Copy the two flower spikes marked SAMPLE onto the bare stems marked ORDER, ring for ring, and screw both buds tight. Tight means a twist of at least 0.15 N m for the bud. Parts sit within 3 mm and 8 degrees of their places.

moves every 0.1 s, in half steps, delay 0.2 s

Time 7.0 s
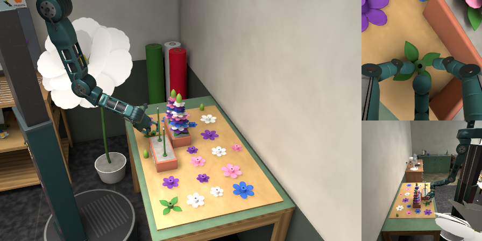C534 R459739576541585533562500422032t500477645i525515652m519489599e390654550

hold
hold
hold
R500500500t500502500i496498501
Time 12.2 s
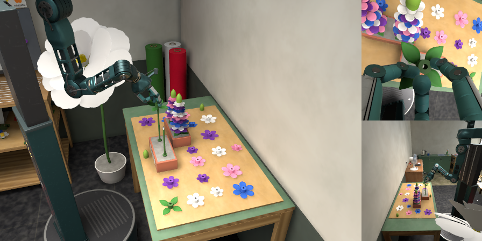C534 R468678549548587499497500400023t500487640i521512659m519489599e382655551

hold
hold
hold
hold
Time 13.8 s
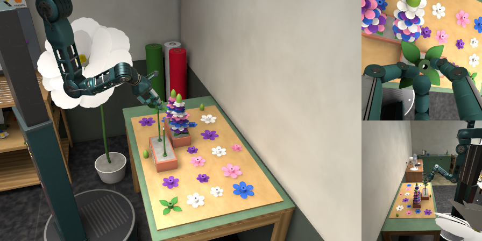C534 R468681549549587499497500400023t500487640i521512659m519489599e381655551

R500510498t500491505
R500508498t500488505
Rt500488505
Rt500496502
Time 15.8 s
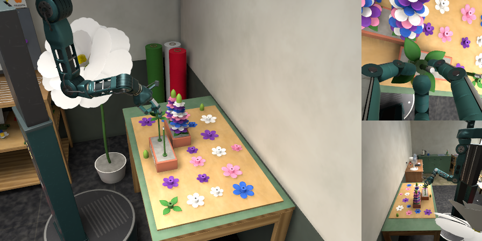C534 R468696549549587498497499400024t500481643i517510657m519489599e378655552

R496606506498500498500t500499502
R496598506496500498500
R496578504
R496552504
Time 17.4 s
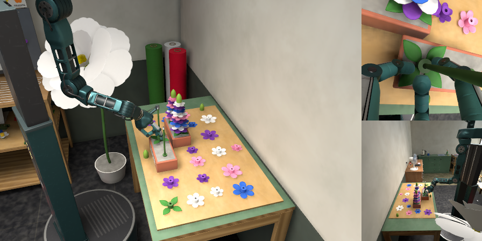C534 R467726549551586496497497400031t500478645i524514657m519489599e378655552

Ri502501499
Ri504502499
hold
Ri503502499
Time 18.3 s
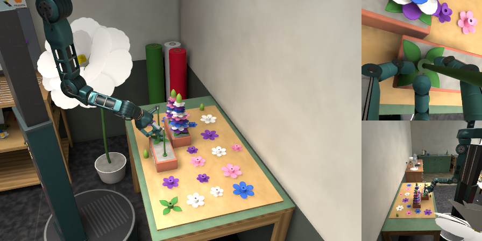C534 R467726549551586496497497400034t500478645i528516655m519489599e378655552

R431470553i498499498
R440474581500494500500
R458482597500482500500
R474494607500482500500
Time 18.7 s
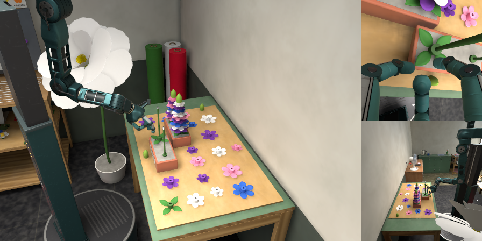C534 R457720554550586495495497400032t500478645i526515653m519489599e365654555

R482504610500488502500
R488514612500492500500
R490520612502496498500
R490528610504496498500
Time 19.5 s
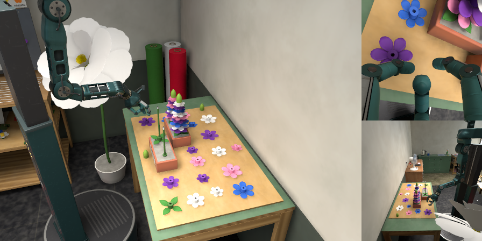C534 R448724598552586502509497400032t500478645i525515652m519489599e366654546

R493544536
R498526514
R500508504500498500500
hold
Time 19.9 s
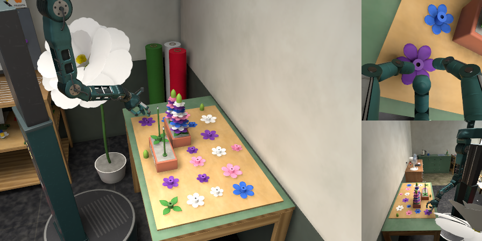C534 R445735612553585507514499401032t500478645i525515652m519489599e374655550

hold
R502518498
R504536498
R504542498
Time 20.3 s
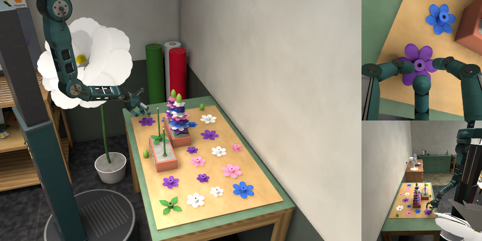C534 R445735612553585507515499401032t500478645i525515652m519489599e375655551

R504536500
R500522500
R500508500
hold
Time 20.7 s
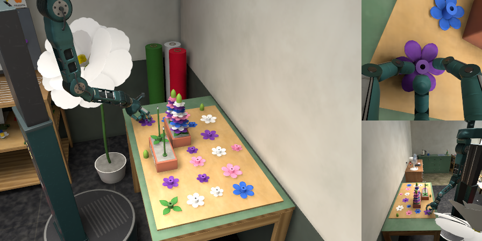C534 R446742612552585507515499401032t500478645i525515652m519489599e379655554

hold
Rt500502500i496498501
hold
Ri496498501
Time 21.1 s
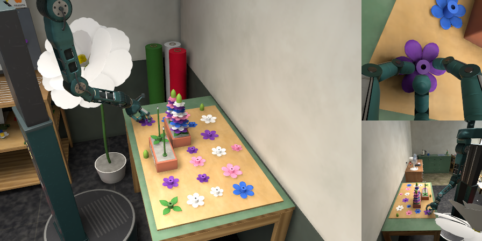C534 R446743612553585507515499401032t500478645i525515652m519489599e379655555

Ri496498501
Ri496498501
Ri496498501
Ri496498501
R500500500i496498501
Rt500500499i496498501
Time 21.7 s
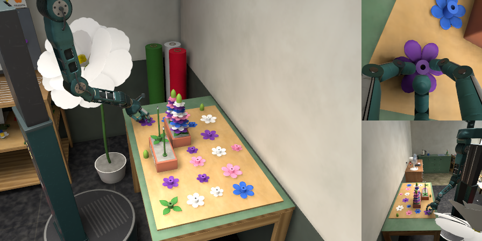C534 R446743612553585507515499401026t500480645i520511655m519489599e379655555

Rt500499499i496497500
Rt500497499i494497499
hold
R500496500t500499499
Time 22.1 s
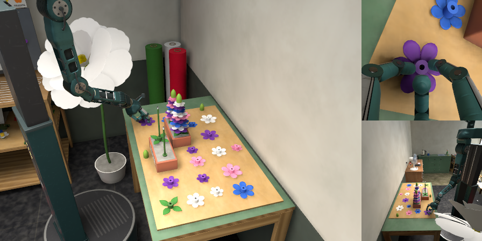C534 R446743612553585507515499401025t500480645i518510656m519489599e379655555

R504476500502500502500t500502498
R508452496504498502500
R518422480504500500500
R525404461502502500500
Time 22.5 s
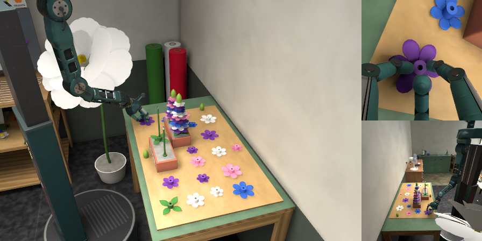C534 R446743612552585507515499401024t500477644i514508656m519489599e378655554

R529392445502504500500
R529390433502506500500
R526390427500508498500
R522392422498508498500
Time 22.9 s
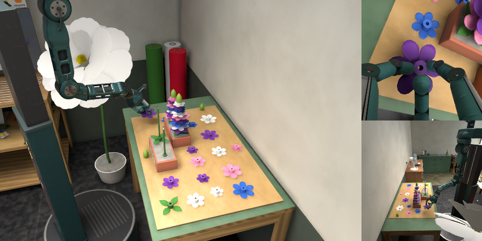C534 R451723605552585509514502401024t500478643i515508656m519489599e370655548

R522394420496512498500
R524396418498514498500
R530398417498516498500
R536402413500518498500
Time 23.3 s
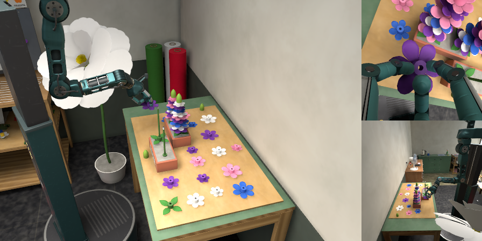C534 R455700589553585506508502400024t500478643i515508656m519489599e363654548

R540410407500518498500
R538422401498518498500
R536444399498520498500
R532470401498522498500
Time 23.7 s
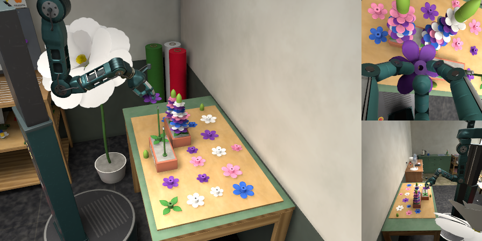C534 R462680571554584500496502400024t500478643i515508656m519489599e368655552

R524502426498518498500
R515522456498512498500
R506520482498506500500
hold
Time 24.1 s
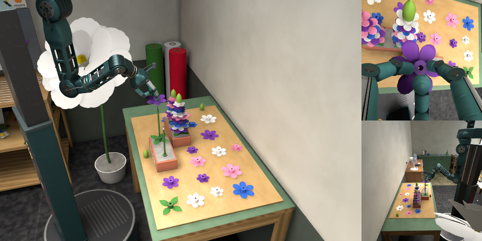C534 R468673551554583492483502401024t500478643i515508656m519489599e376655553

hold
hold
R502504498492500500500
R504508496486500502500
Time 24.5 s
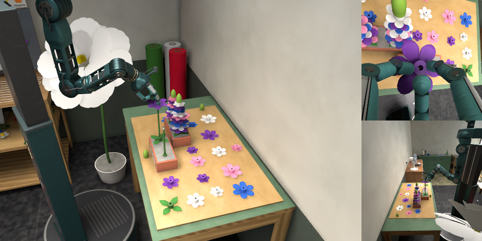C534 R468676549554583490480501402024t500478643i515508656m519489599e376655553

R502508498
R502506500
R500508502
R500510500
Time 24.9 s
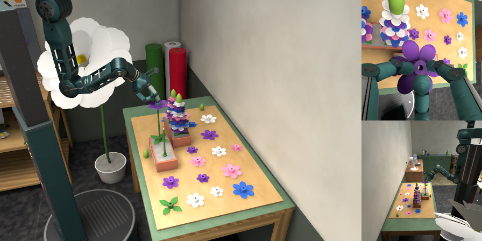C534 R469677548554583484480494402024t500478643i515508656m519489599e376655553

R498512500
R500512500
hold
R500502500
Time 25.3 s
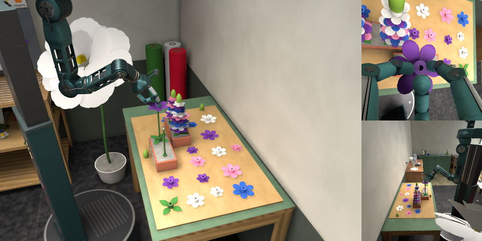C534 R469679548554583484480494402024t500478643i515508656m519489599e375655553

hold
hold
R500502500
R500510500
R498528500498500498500
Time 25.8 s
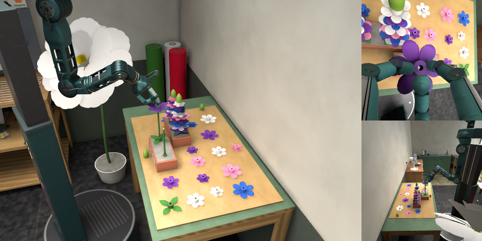C534 R469680548554583485480495402024t500478643i515508656m519489599e374655553

R498548500496500498500
R500572502494500498500
R500590502494500496500
R500598500
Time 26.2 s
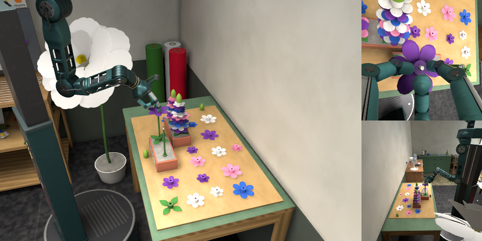C534 R469687548554582483480493402024t500477643i515508656m519489599e372655553

R498598500
R500596502
R498592502
R500576500
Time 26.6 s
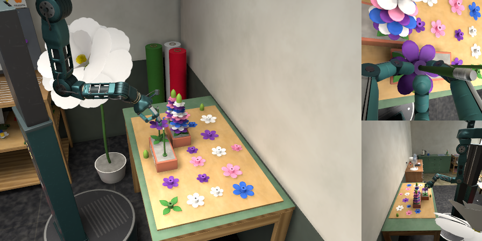C534 R469708548556581481480491402024t500478643i515508656m519489599e369655554

R498554500
R500528500
hold
R500500500
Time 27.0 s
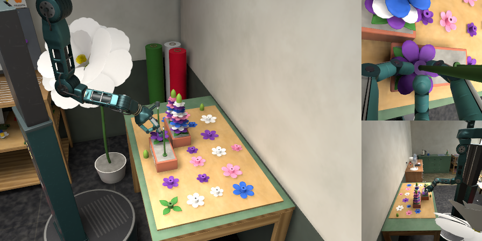C534 R469722548556581481480491402024t500478643i515508656m519489599e371655553

hold
Rt500502501i504502500
Rt500503500
Rt500505500i504502500
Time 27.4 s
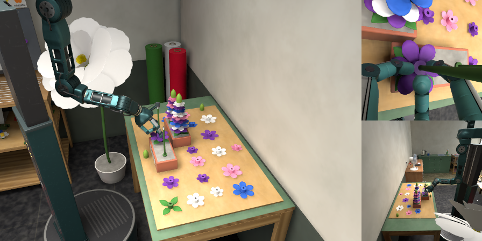C534 R469722548556581481480491402024t500478643i515508656m519489599e371655553

R500500500t500505498i504502500
Ri505503501
Rt500501498
Rt500499499
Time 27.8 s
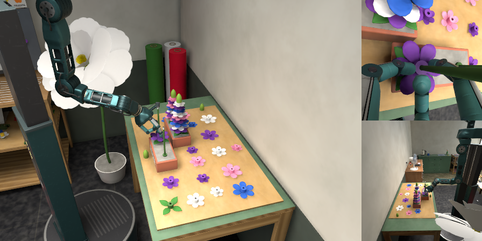C534 R469722549556581482480491402026t500480644i519511656m519489599e371655553

Rt500497499
Rt500497499
hold
Rt500500501i501501499
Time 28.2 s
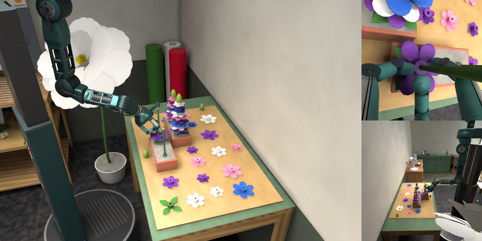C534 R469722548556581481480491402030t500478643i523513657m519489599e371655553

Rt500501501i504502499
Rt500502501
Rt500501501i504502499
Ri503502499
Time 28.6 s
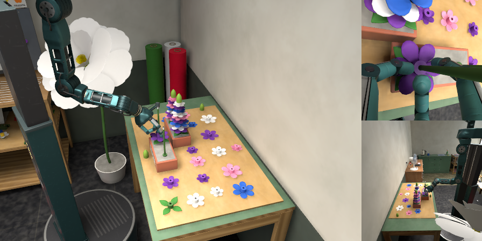C534 R469722548556581481480491402031t500477643i524514656m519489599e371655553

R498498500i501501499
R486484496t500501500i500500499
R472464491t500501499i498499498
R456434495502498498500
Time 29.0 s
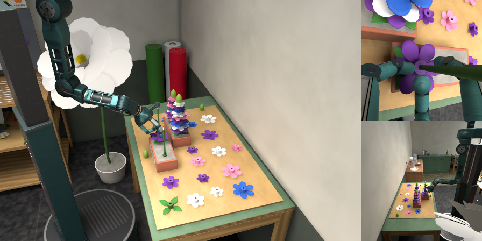C534 R469722548556581481480491402033t500478644i527516655m519489599e371655553

R448410507t500501500
R455392529502498498500t500499501i500500499
R471386549502498496500
R497390566504500494500
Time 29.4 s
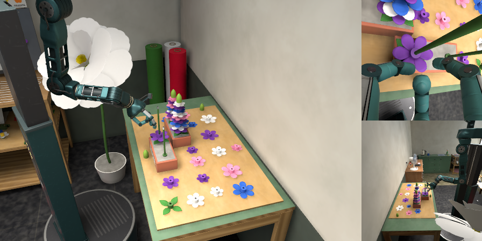C534 R459707549557581483481493402031t500479643i525515653m519489599e361654556

R520398578506502492500
R552416585508506490500
R574434588510510490500
R590446586510512490500
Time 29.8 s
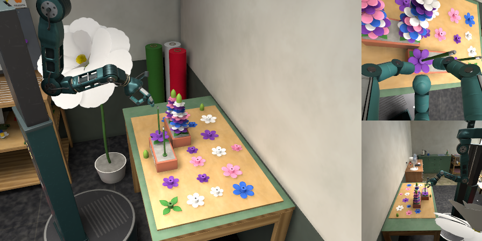C534 R460684563560578485480496402032t500478644i525515653m519489599e356653552

R596454584510512492500
R600460582508514492500
R602462580508516492500
R606464578508520494500
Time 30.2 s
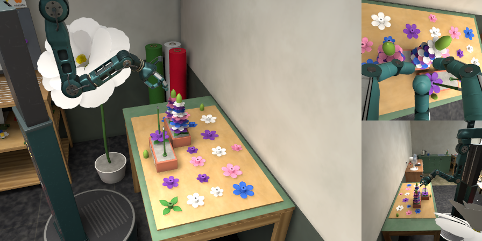C534 R476675578564576484473503404032t500478644i525515653m519489599e376655552

R608464574506524494500
R611464570506526494500
R611464570506526494500
R609460570504526492500
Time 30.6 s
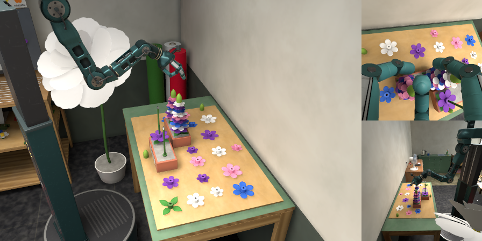C534 R498667594564574479459509409032t500478644i525515653m519489599e400651564

R605456570504524492500
R597454566502520492500
R587454560502518492500
R567464547502512494500
